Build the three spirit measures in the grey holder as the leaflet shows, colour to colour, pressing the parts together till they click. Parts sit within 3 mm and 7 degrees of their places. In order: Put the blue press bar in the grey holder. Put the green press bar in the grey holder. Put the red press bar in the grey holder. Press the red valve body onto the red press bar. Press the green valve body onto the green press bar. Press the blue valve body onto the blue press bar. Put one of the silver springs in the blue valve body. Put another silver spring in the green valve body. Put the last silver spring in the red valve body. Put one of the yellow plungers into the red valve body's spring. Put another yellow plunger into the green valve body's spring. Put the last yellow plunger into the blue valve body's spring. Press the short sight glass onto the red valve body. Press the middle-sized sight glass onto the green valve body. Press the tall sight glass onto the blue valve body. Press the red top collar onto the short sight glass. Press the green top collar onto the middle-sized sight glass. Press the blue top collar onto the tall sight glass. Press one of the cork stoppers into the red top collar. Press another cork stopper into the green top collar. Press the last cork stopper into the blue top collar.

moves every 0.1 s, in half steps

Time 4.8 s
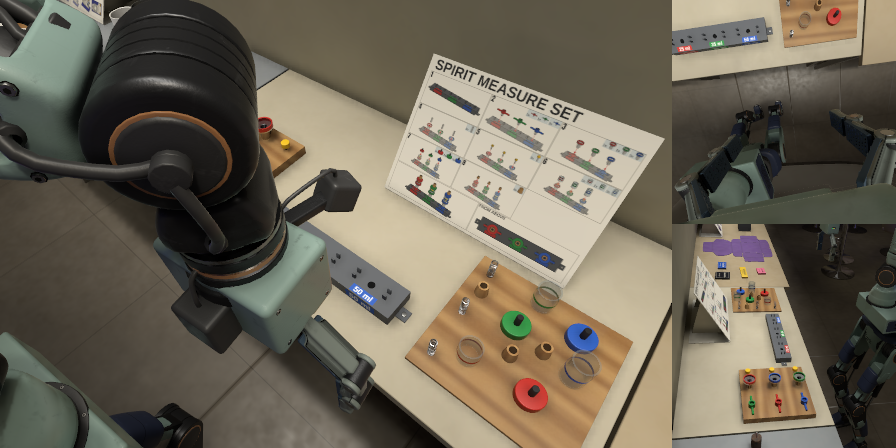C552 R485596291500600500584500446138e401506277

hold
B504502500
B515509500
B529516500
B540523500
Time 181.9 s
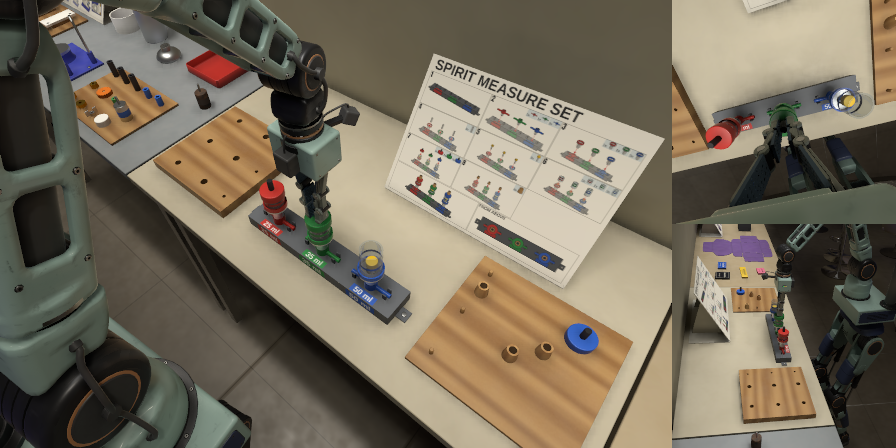C552 R484644374500600500576500435011e454514317

hold
hold
hold
hold
hold
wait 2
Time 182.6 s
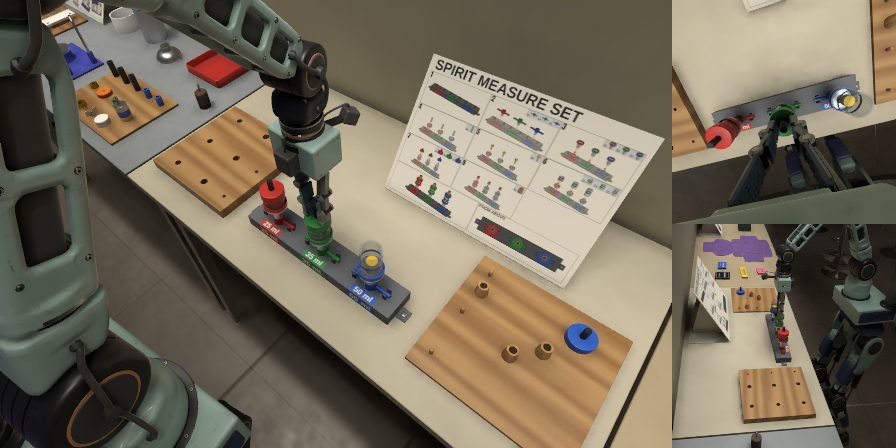C552 R484644374500600500576500435023e454514317

R500488500
R500476500
R500466500
R503462498500500500505
R521466491
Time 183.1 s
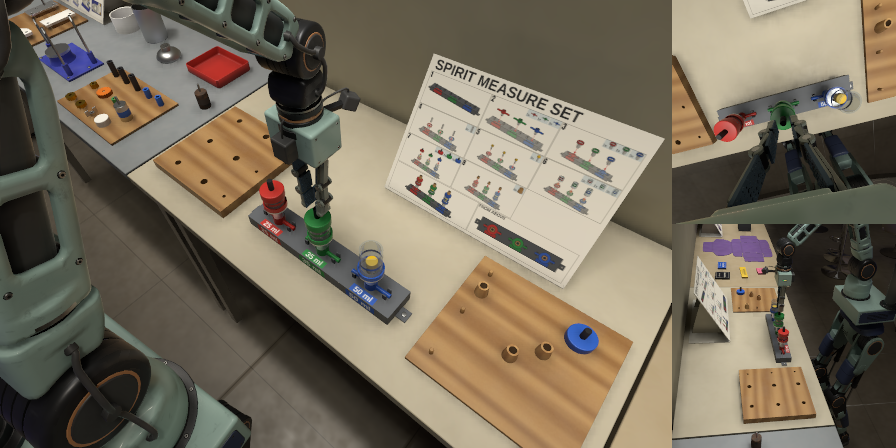C552 R485636374500600500576500435026e452512314

R543472481
R571484470500500500500
R592494461
R598504459
R599508458
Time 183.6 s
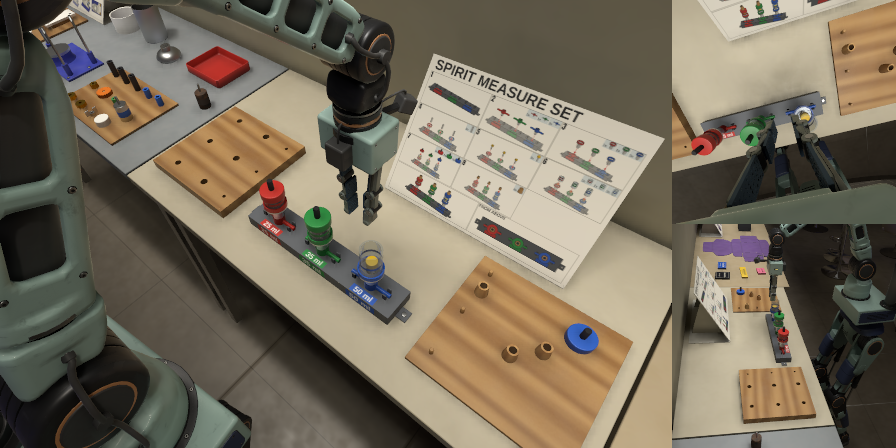C552 R507633365499600500576501435028e457513312

R600512455
R600514455
R598518459
R601522457
R599524458
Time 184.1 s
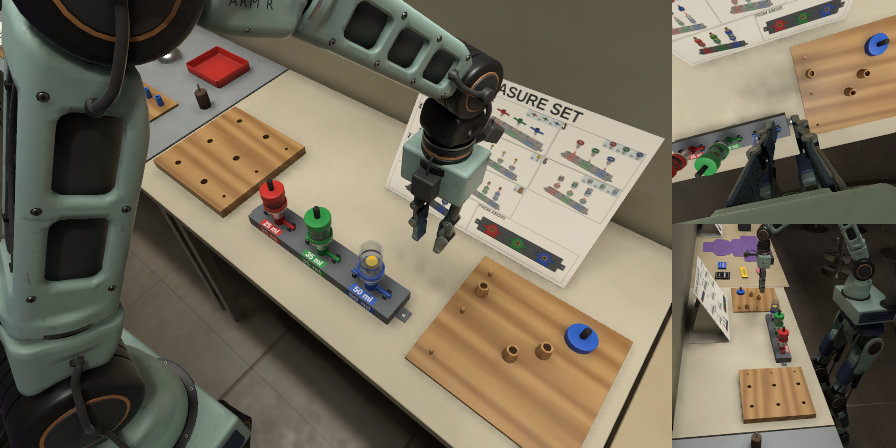C552 R531638355499600500576501435028e471519314

R598524459
R595526458
R597530457
R596532460
R593534460
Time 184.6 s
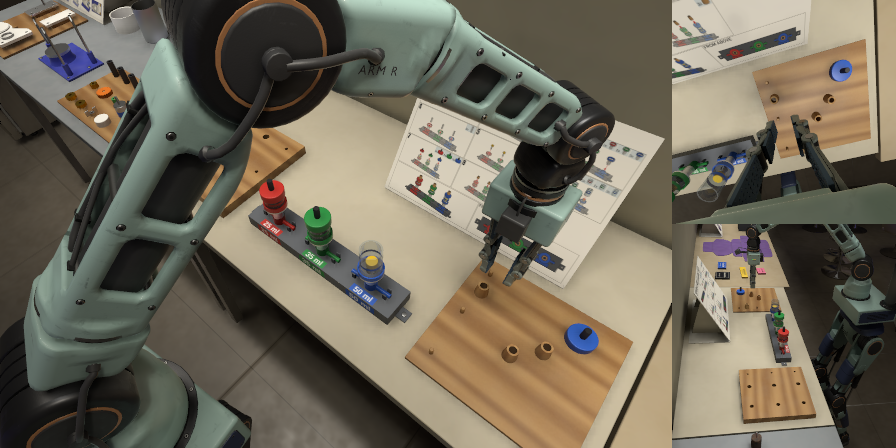C552 R558645344499600500576501434028e489530314

R592536461
R593536460
R592540461
R592542461498500497500
R585544465
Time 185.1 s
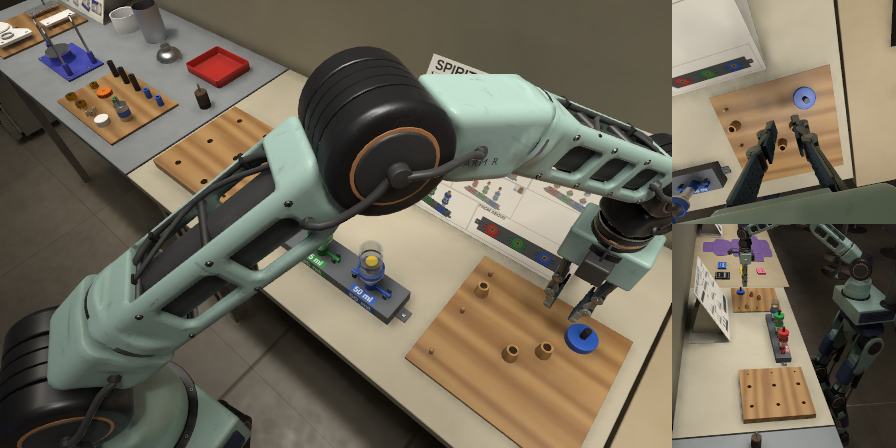C552 R586657332499600500576500434028e507548311

R575544469
R553536479
R531524489
R512510497
hold
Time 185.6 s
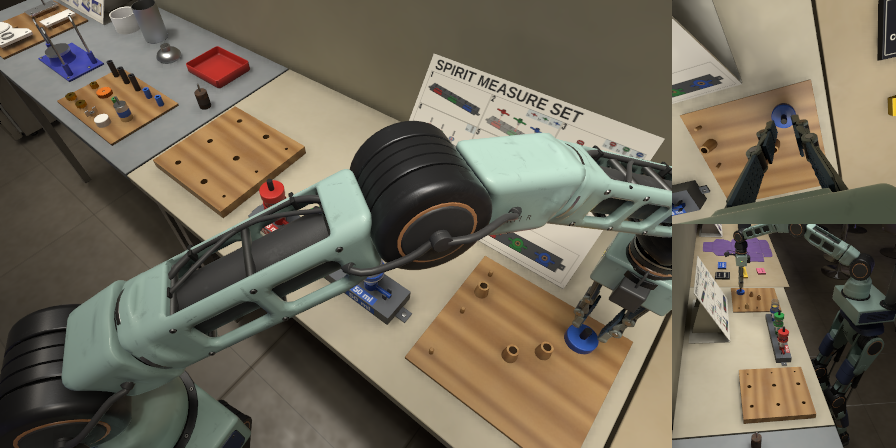C552 R596664328500600500575500434028e516563309

hold
hold
R501512502
R501524502
R501532502
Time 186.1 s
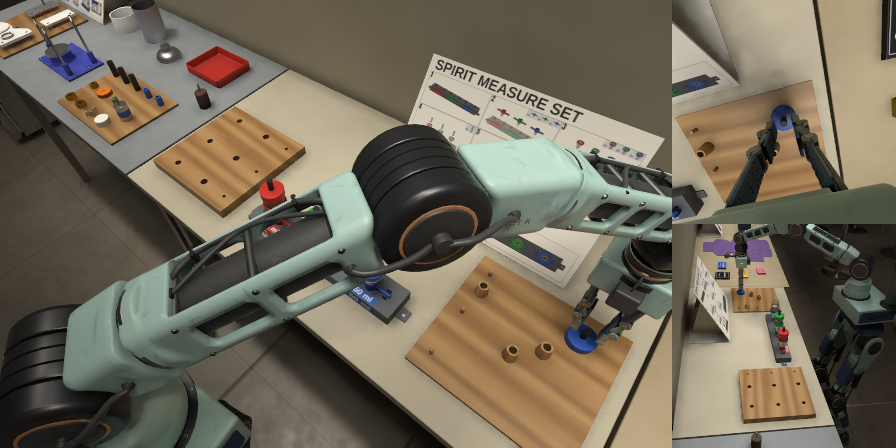C552 R596667328500600500575500434028e516564309

R500532500
R500526500
R500516500
hold
hold
hold
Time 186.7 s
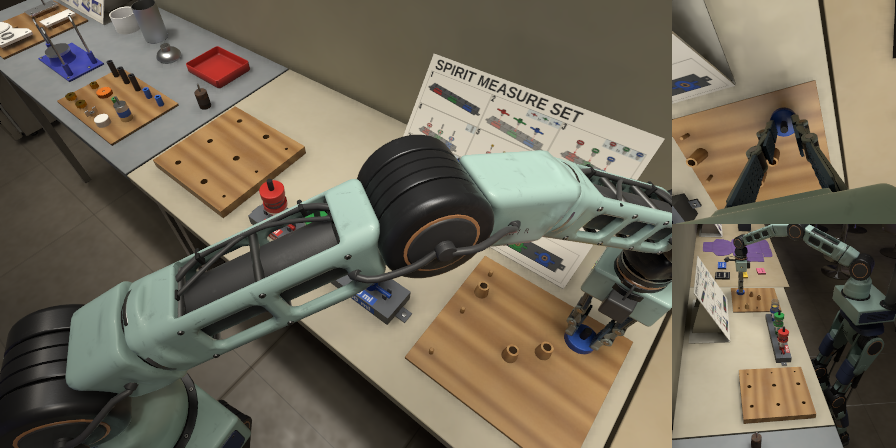C552 R596672328500600500575499434028e517567309

R500502500500500500472
hold
hold
R500500500
hold
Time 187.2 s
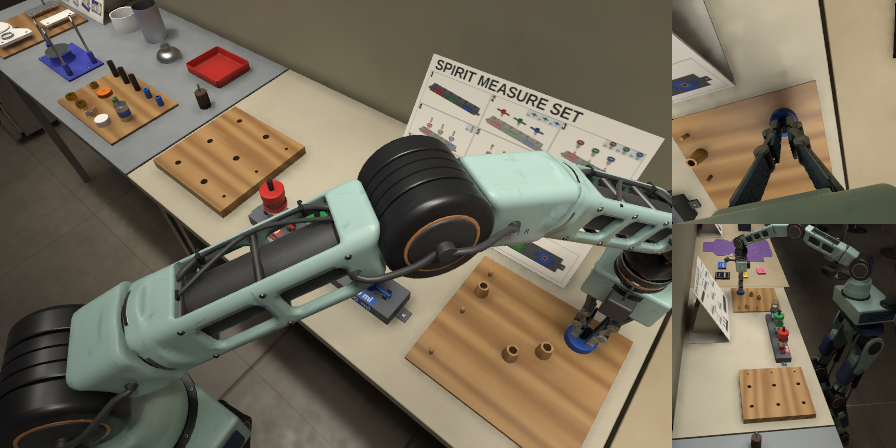C552 R596672328500600500575500434011e517567309

hold
hold
hold
R496488505
R488476511
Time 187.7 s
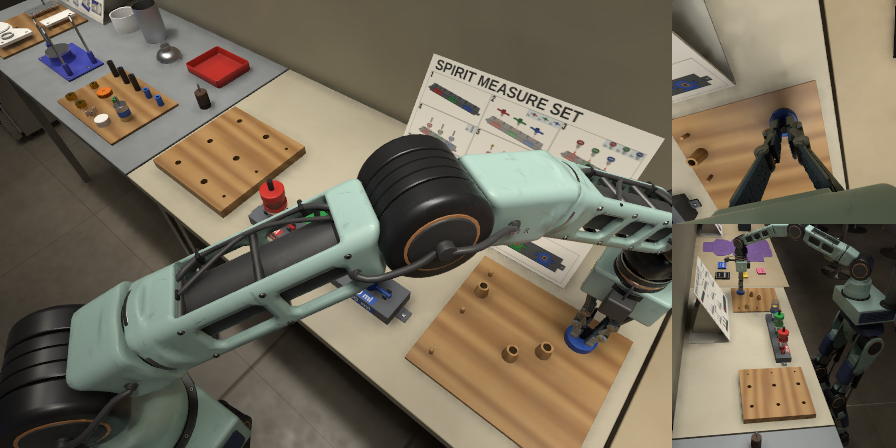C552 R596672328500600500575500434011e517567310

R471458522
R454446533
R439440543
R430440547
R422442545
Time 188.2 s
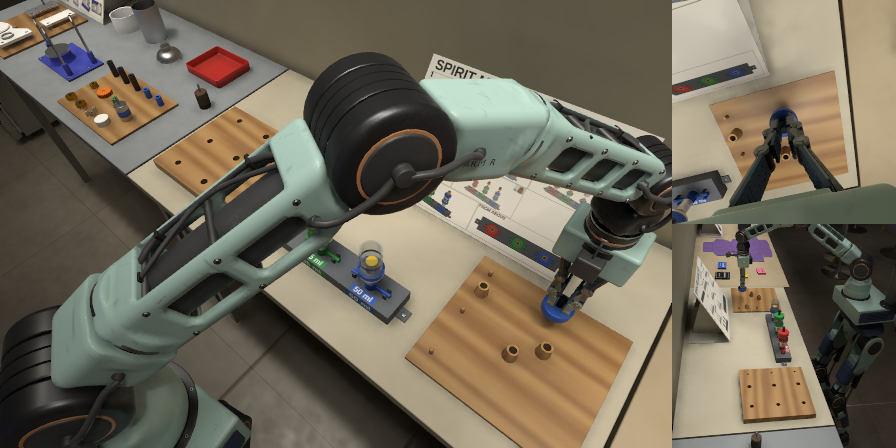C552 R582658338501600500575499434011e506549314

R420446542
R418450540
R415452538
R411454535
R410456531
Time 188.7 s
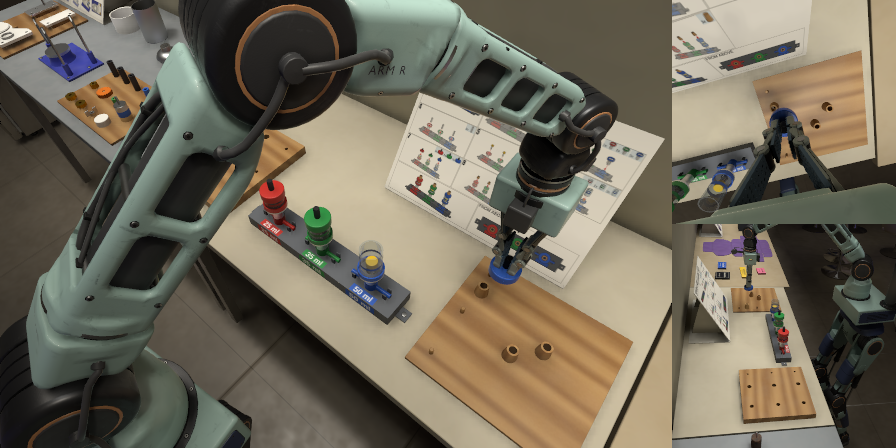C552 R559644348501600500576499435011e489531316

R406460529502500503500
R404464525
R403466521
R404470518
R401474513
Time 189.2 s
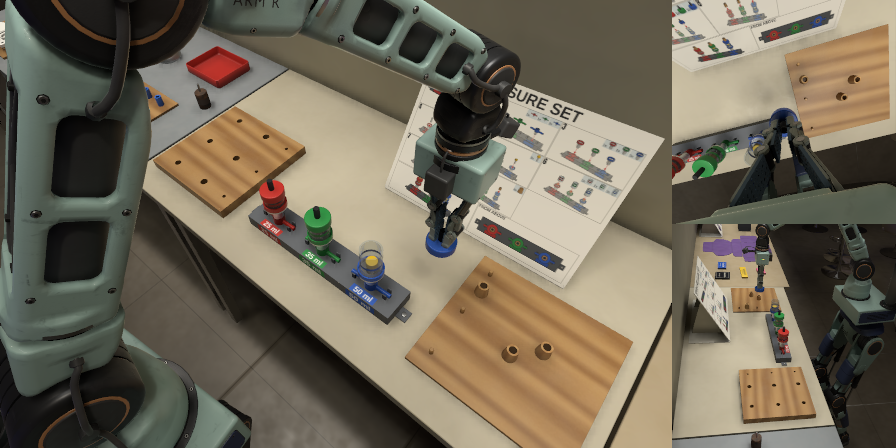C552 R536635354501600501576500435011e470517312

R400478509
R405486505
R413492503
R437500499
R463506498
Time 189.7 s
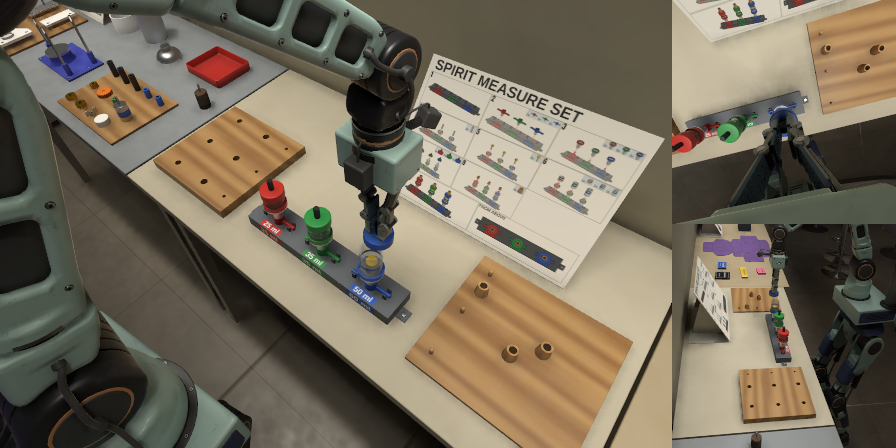C552 R509631355501600500576500435011e456511306

R486506500
hold
hold
hold
R499512498
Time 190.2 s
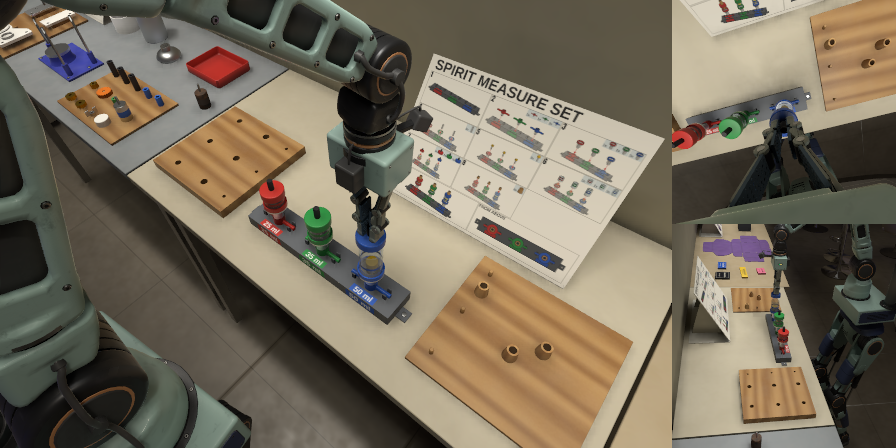C552 R508632355500600500576500435011e455510306

R501524497
R501534497
R500536500
R500532500
R500528500
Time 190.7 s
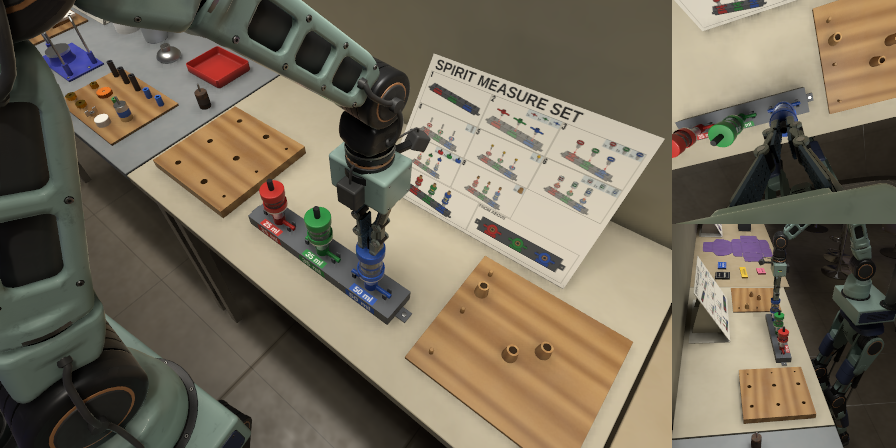C552 R508640354500600500576500435010e459512309

R500522500
R499528498
R499528498
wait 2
R497512499
R497496499
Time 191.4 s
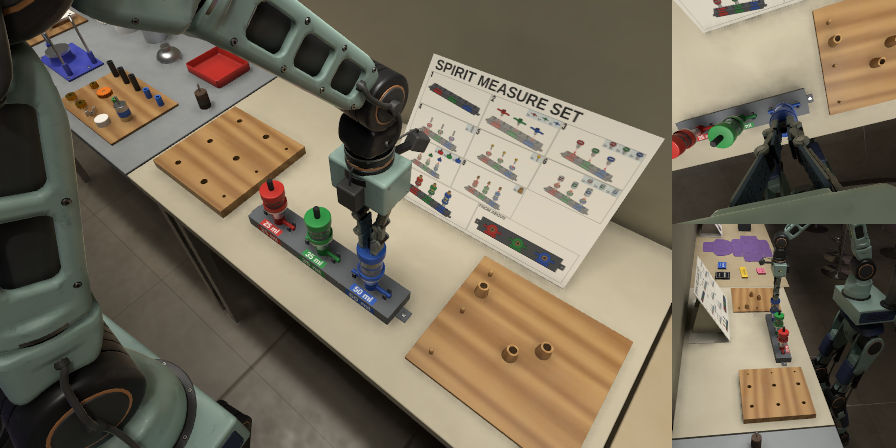C552 R508640354501600501576500435010e459512309

R499494498
R499494498
hold
hold
R500500500
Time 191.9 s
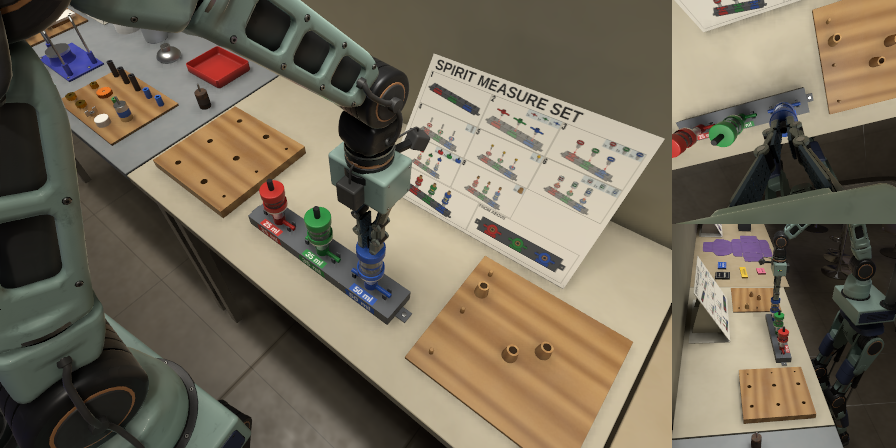C552 R508639354500600500576500435010e458512309

R500504500
hold
hold
hold
R499500498500500500512
hold
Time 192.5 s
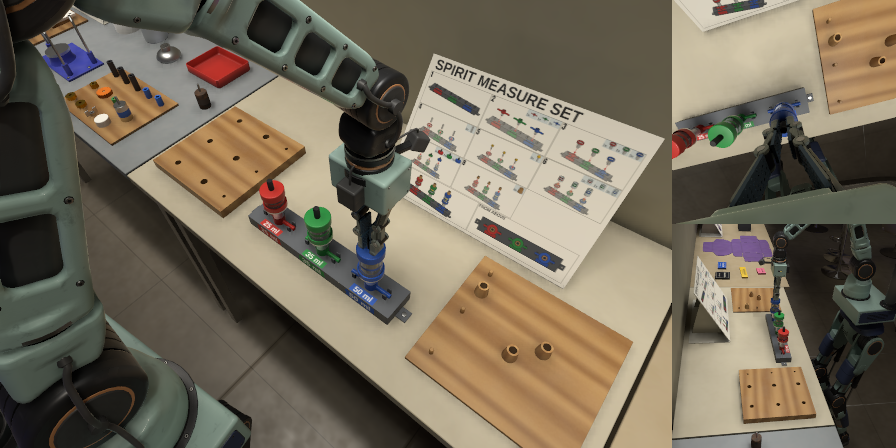C552 R508640354500600500576500435011e459512309

R500500500
hold
hold
hold
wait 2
R500488500
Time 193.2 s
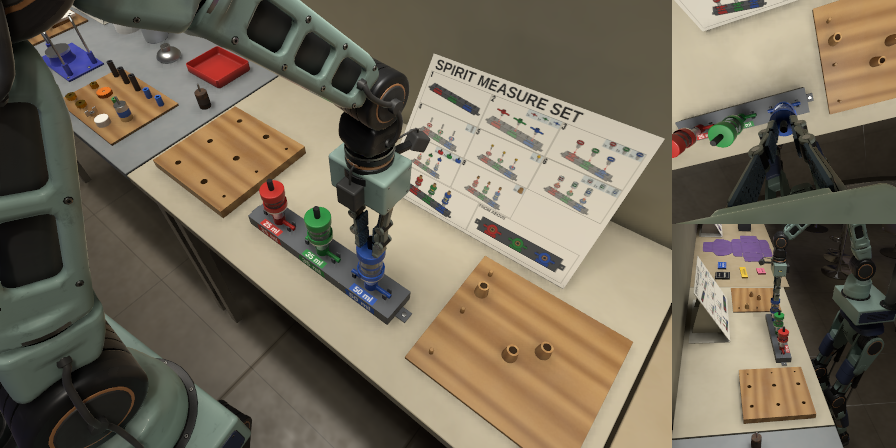C552 R508640354500600500576500435023e459512309

R500476500
R500466500
R502460499500500500515
R521456498
R547460498
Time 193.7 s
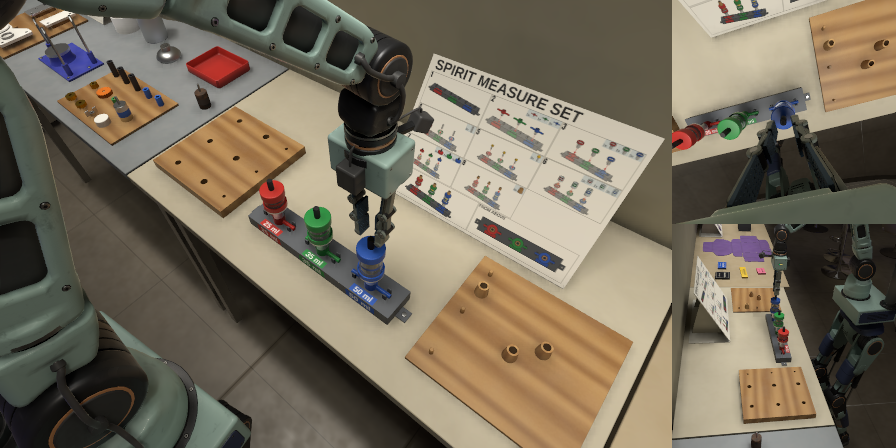C552 R509630354500600501576500435032e455510305

R577480497
R598506495498500501500
R602530495
R597548493
R589560493
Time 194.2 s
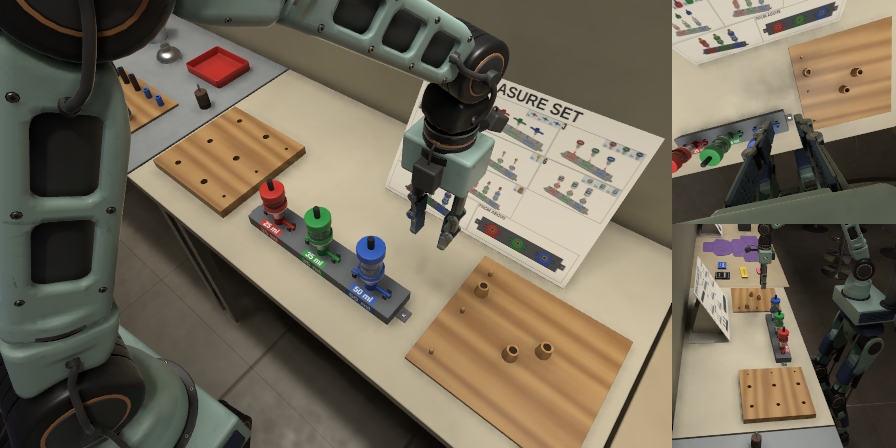C552 R534633353499600500576501435038e471518313

R583568495
R577576497
R573584497
R563582497
R551576497
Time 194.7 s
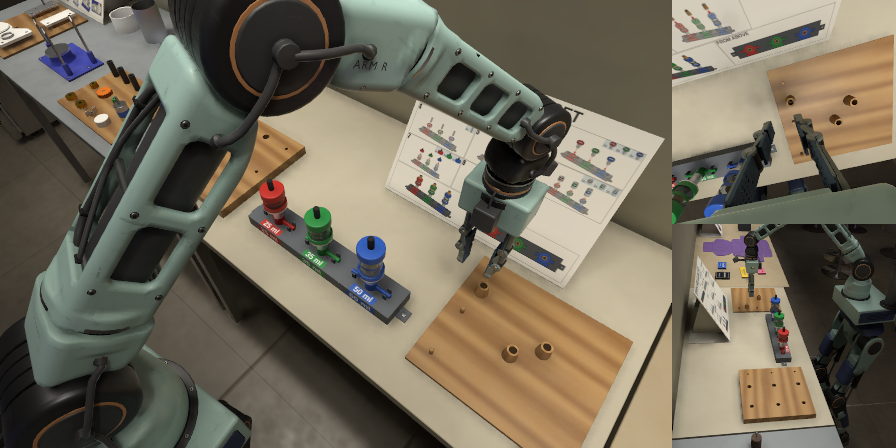C552 R554654352499600500576501434038e490534320

R535560498
R517538501
R506518501
hold
hold
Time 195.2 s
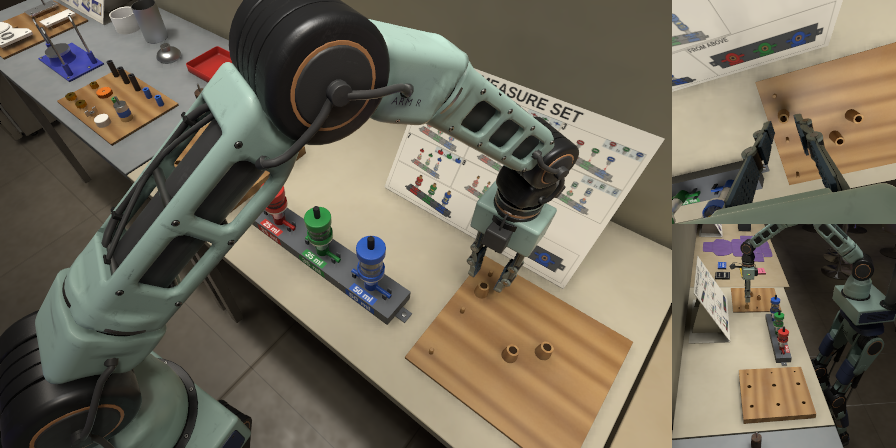C552 R559664352499600500576500434038e496540321

hold
R498508501
R498518501
R498530501
R500538500
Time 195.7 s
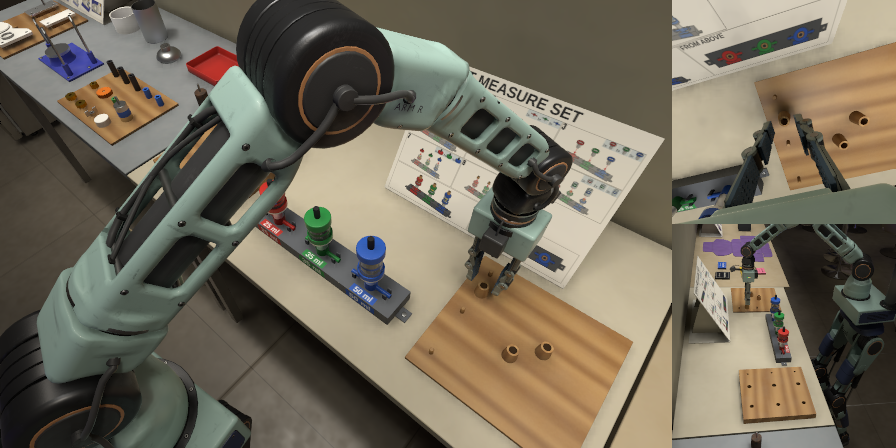C552 R559668352500600500576500434038e497542322

R500536500
R500528500
R500518500
R500512500
hold
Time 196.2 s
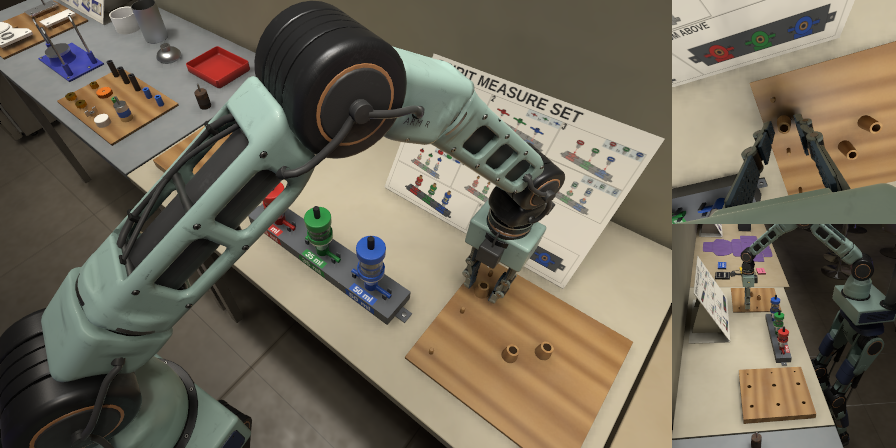C552 R559674352500600500575500434038e499546323

hold
R500500500500500500462
hold
hold
hold
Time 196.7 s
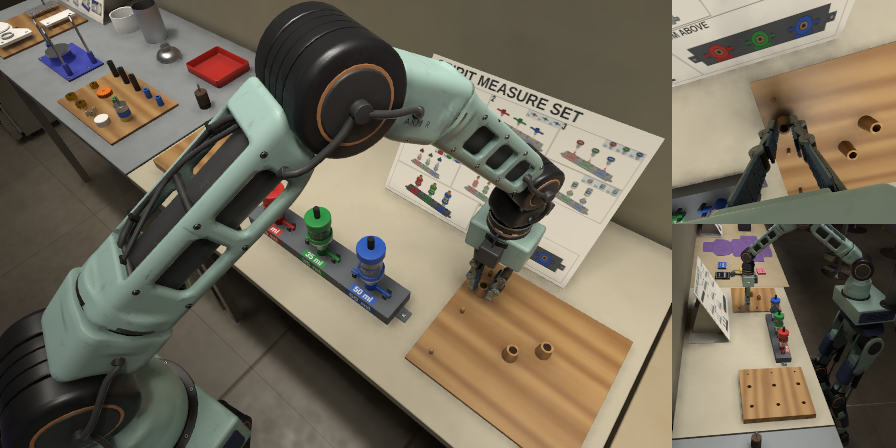C552 R559674352500600500575500434022e499546323

hold
hold
hold
hold
R496488505
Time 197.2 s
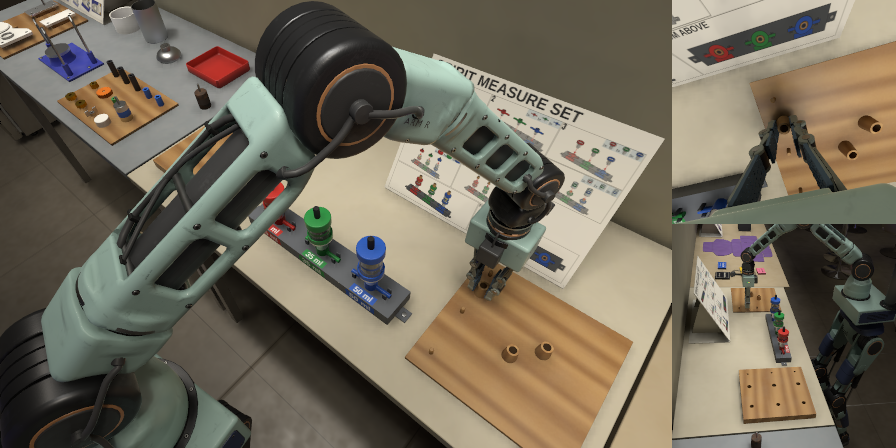C552 R559674352500600500575500434021e499546323

R487476513
R471462529
R455452544
R440446554
R431448555
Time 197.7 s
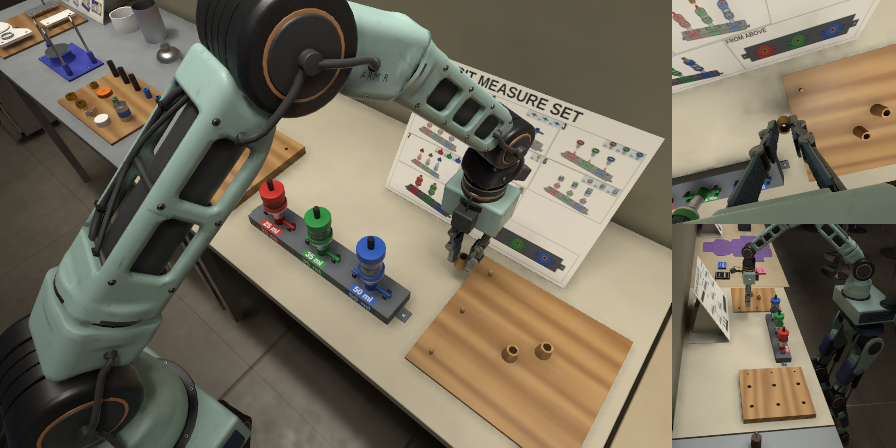C552 R547662363500600500576500434021e491538326

R426448559
R424452555
R422456552
R418460550
R413460550
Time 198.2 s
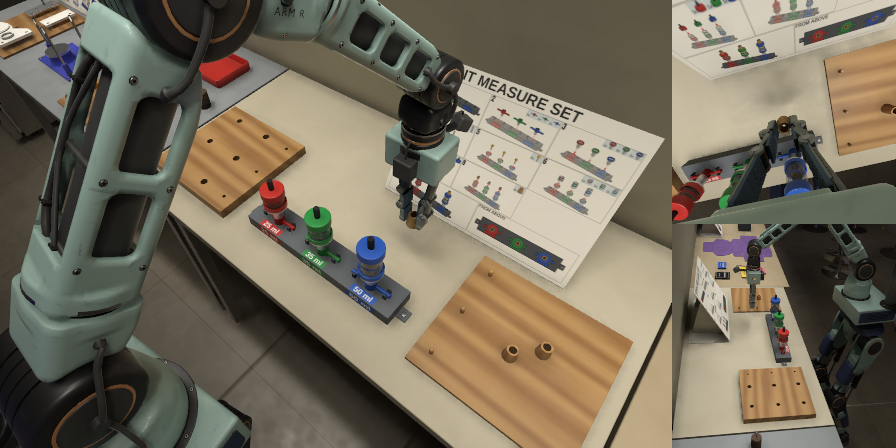C552 R528650376500600500576500434021e475528328

R413462546
R409464544
R407468540
R406472539
R405472534
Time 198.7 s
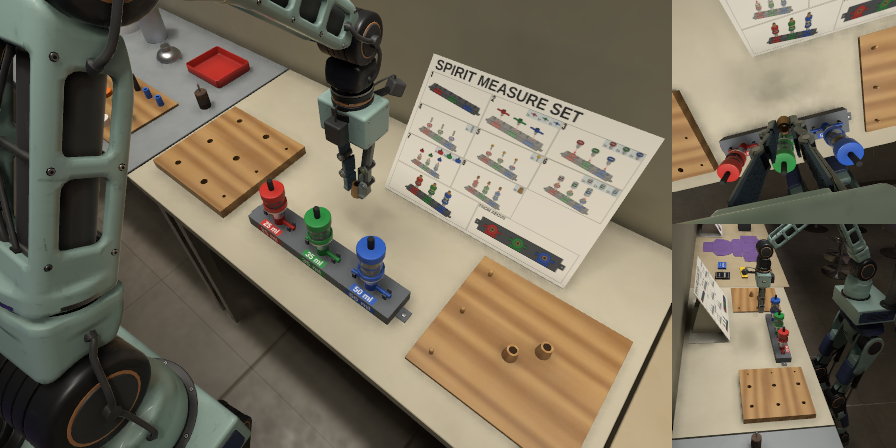C552 R500640388500600500576500434021e461521328

R403474531
R397478530
R397482525
R396484521
R403490514
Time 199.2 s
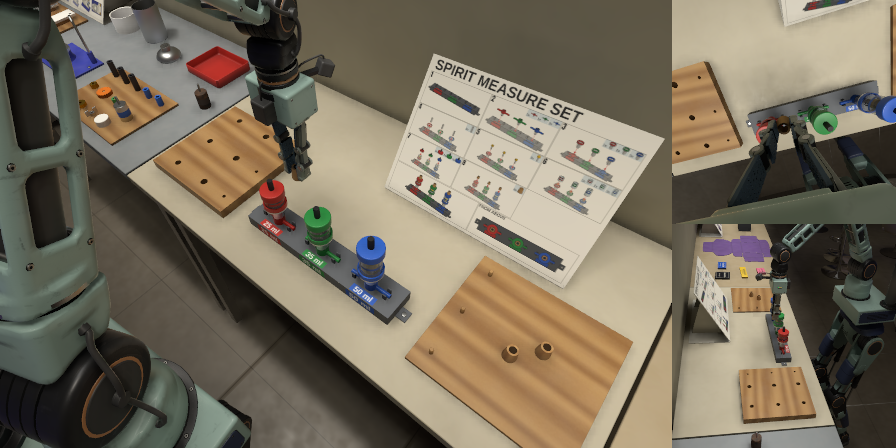C552 R472635394500600500576500435021e449517326

R411496511
R438504505
R463506503
R484506501
hold
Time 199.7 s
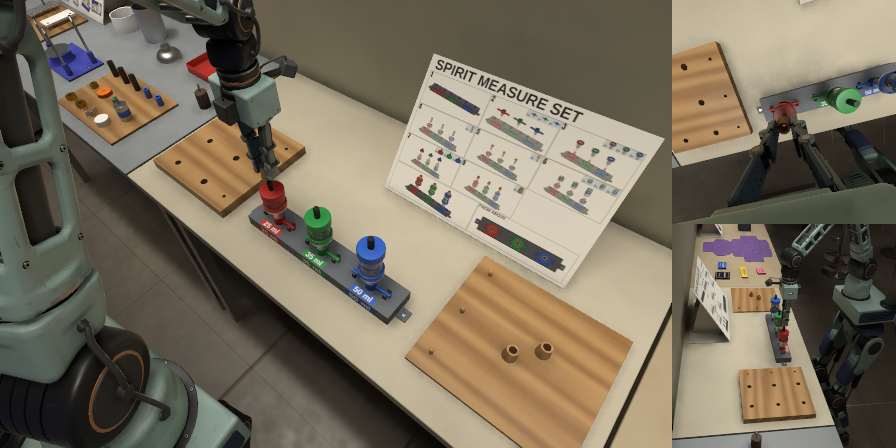C552 R460636395500600500576500435021e444516325

hold
hold
R499502498
R499508496
R501518497
R500526500
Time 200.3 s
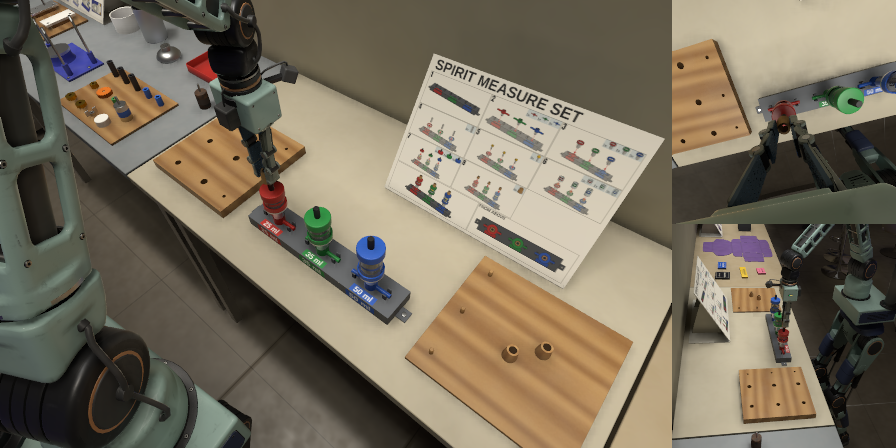C552 R460638395500600500576500435021e444516326

R500530500
R500532500
R500534500502500499500
R500536500
R499528498
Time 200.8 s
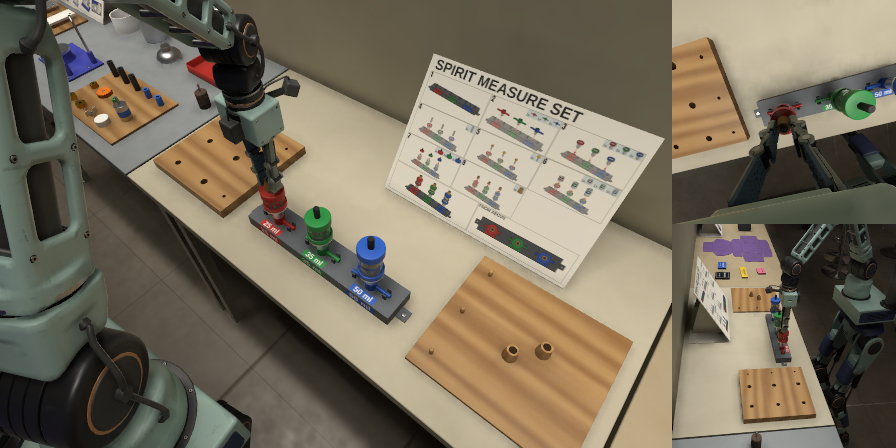C552 R461644395501600501576500435021e445518329

hold
hold
hold
R498510497
R498496497
R499494498
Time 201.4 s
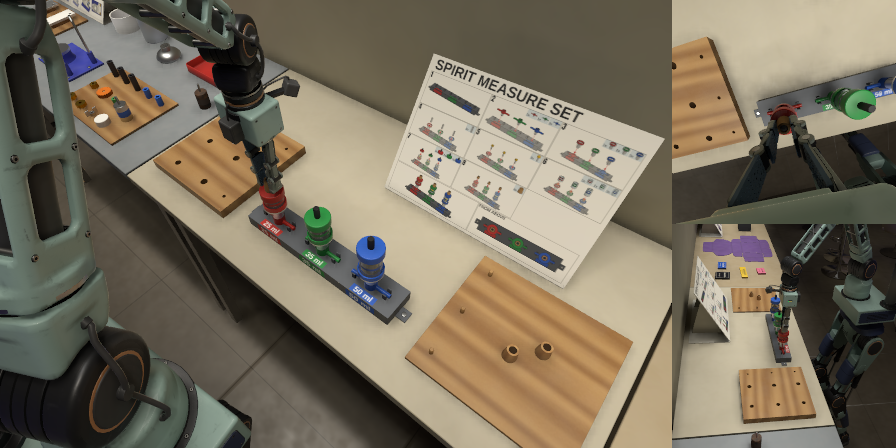C552 R460644395501600501576500435021e445518329

hold
R500496500
hold
hold
R500502500
R500504500
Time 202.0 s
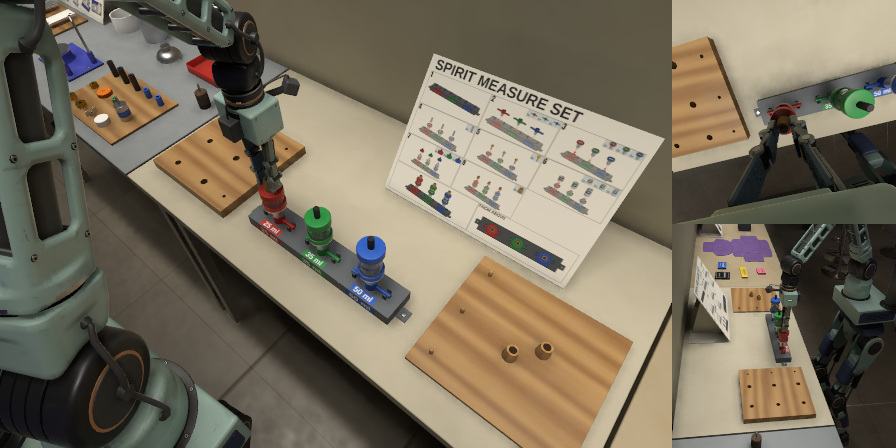C552 R460644395500600500576500435021e445518329

R500504500
hold
hold
R500500500500500500514
hold
hold
